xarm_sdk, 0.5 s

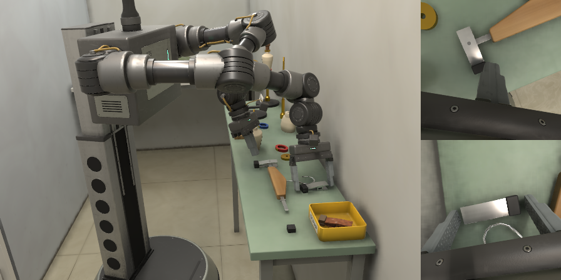R 657 -134 817, 17 -33 -93, -89 -46 0, 94. L 461 -35 863, 36 -10 -93, -27 -96 0, 0. Base. Camera 695 -1148 1373, -30 88 -38, 95 30 -6
right.set_servo_cartesian([656.5, -133.9, 817.0, 179.8, -21.6, -62.5])
right.set_gripper_position(726)
left.set_servo_cartesian([461.5, -35.3, 862.9, 180.0, -22.0, -15.5])
left.set_gripper_position(0)
base.move(0.0, 0.0, 0.0)

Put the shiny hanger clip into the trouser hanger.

right.set_servo_cartesian([656.9, -133.8, 817.2, 179.8, -21.6, -63.0])
right.set_gripper_position(518)
left.set_servo_cartesian([461.6, -35.4, 862.8, 180.0, -22.0, -15.5])
left.set_gripper_position(2)
